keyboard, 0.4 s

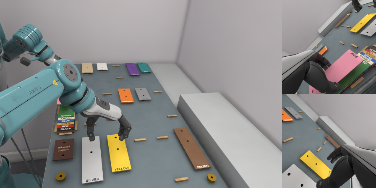R -57 408 421, 0 100 1, 97 0 25, 65, tips 15 7 124, 21 87 125, 4 87 125. L -251 422 676, 0 100 0, -97 0 -24, 52, tips 16 -14 125, 22 -81 126, 4 -81 125. Base. Camera 512, 5 52 85, 99 -10 0

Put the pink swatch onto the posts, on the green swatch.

L> d1 f3 k1 q1 x15
